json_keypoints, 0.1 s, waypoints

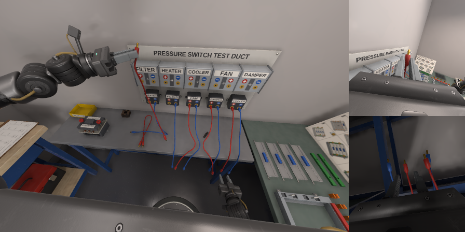R 352 -288 718, 87 -1 -50, 1 100 0, 36. L 525 183 1379, 42 -90 12, -91 -42 0, 12. Base. Head 6 49. Camera 128 8 1532, 66 7 -75, 10 -100 0
{"right": {"points": [248.1, -286.5, 778.2, 351.8, -315.6, 718.3, 352.2, -259.6, 718.0]}, "left": {"points": [474.3, 290.9, 1363.7, 510.2, 176.2, 1378.7, 539.4, 189.9, 1378.7]}, "base": [0.0, 0.0, 0.000], "head": [0.099, 0.850]}

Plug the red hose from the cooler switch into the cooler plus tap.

{"right": {"points": [247.8, -286.5, 778.6, 351.5, -315.5, 718.7, 351.9, -259.5, 718.4]}, "left": {"points": [474.0, 291.1, 1363.7, 515.7, 179.1, 1378.1, 533.8, 187.6, 1378.1]}, "base": [0.6, 0.0, 0.001], "head": [0.090, 0.845]}
